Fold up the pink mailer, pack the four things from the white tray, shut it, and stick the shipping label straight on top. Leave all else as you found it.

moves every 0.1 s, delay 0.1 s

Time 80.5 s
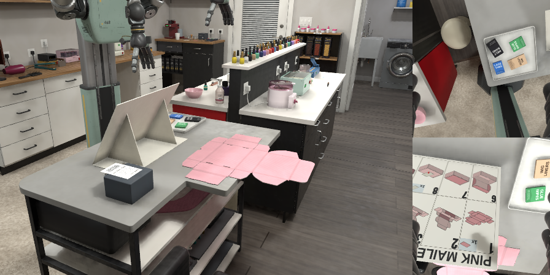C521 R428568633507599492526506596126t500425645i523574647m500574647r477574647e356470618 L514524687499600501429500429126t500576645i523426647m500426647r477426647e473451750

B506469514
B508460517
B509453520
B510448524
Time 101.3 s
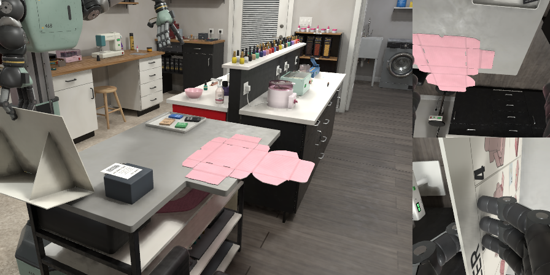C521 R352585503495599488544513589000t500489645i523505644m500505644r477506644e287493505 L461546660533593483545500589126t500576645i523426647m500426647r477426647e420474742

R494512492499500501500t500522487i500494498m500494498r500493497
R494512492
hold
R497508500
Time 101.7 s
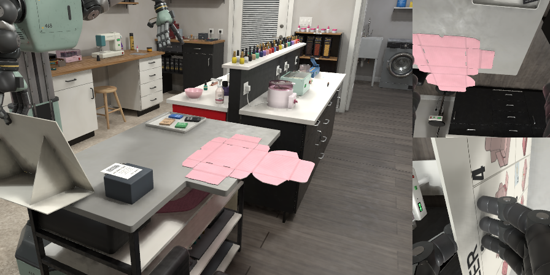C521 R350587499495599489544512589001t500487645i523506644m500506644r477506644e285495505 L461546660533593483545500589126t500576645i523426647m500426647r477426647e420474742

hold
R498507502
Rt500518492i500495499m500495499r500495499
R498504502t500506498i500498500m500498500r500498500
R498501502t500499500i500501500m500501500r500501500
R498500502
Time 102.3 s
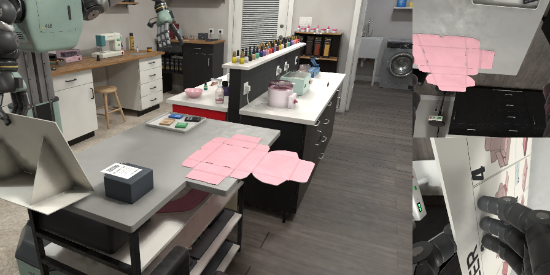C521 R350587499495599489544512589002t500487645i523506644m500506644r477506644e285496506 L461546660533593483545500589126t500576645i523426647m500426647r477426647e420475742

Ri500501500m500501500r500501500
Rt500500499i500502500m500502500r500501500
Rt500498499i500504500m500504500r500504500
Rt500494499i500510501m500510501r500510501
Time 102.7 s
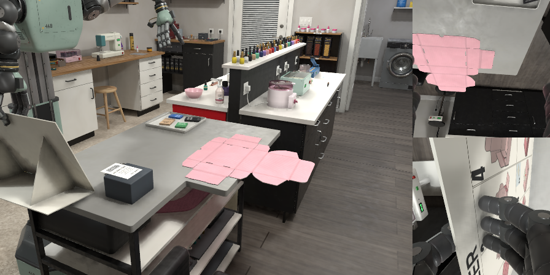C521 R350587499494599488544514589006t500484645i523507644m500508644r477508644e285495505 L461546660533593483545500589126t500576645i523426647m500426647r477426647e419474742

Rt500489499i500514502m500514502r500515502
Rt500485499i500515502m500515502r500516502
Rt500482500i500515502m500515502r500514502
R500499501t500481499i500514501m500514501r500513501
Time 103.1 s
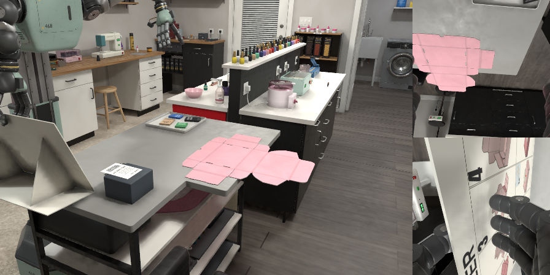C521 R350588499494599487544514589031t500473644i523521646m500521646r477522646e285495505 L461546660533593483545500589126t500576645i523426647m500426647r477426647e419474742

Rt500480499i500514501m500514501r500513501
Rt500483498r500510500
hold
R499499501t500494499i500503500
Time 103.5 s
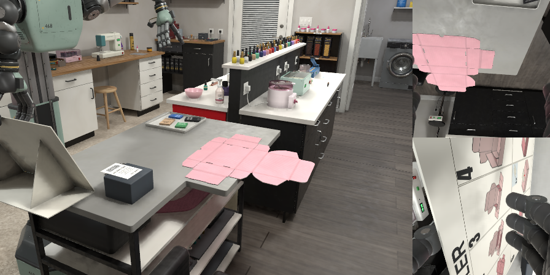C521 R350588499494599487544514589066t500452643i523536647m500536647r477536647e286495505 L461546660533593483545500589126t500576645i523426647m500426647r477426647e419474742

Rt500499500
Rt500503501
Rt500506502
Rt500508502
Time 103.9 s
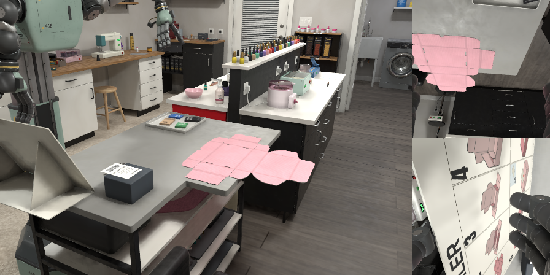C521 R350588499494599487544514589070t500450643i523537647m500537647r477538647e285495505 L461546660533593483545500589126t500576645i523426647m500426647r477426647e419474742

Rt500509502
Rt500509501
Rt500508501
Rt500507500
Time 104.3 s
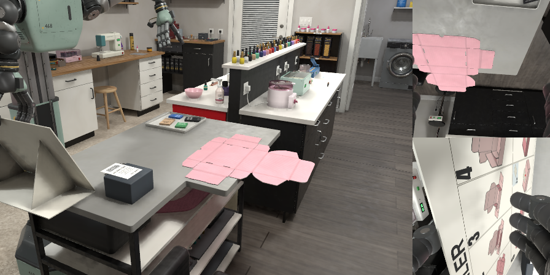C521 R350587499494599487544514589061t500459645i523538647m500537647r477538647e285495505 L461546660533593483545500589126t500576645i523426647m500426647r477426647e419474742

Rt500506500
hold
hold
hold
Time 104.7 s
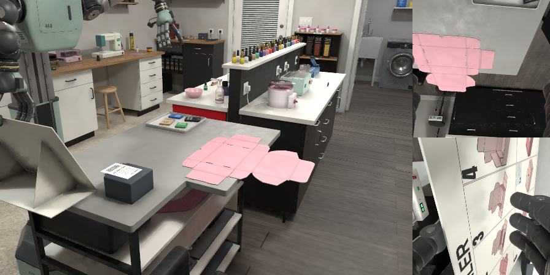C521 R350587499494599487544514589057t500463645i523538647m500537647r477538647e285495505 L461546660533593483545500589126t500576645i523426647m500426647r477426647e419474742

hold
Rt500501499
Rt500498499i500502500m500503500r500502500
Rt500493500i500506500m500506500r500506500
Rt500488500i500509500m500509500r500509500
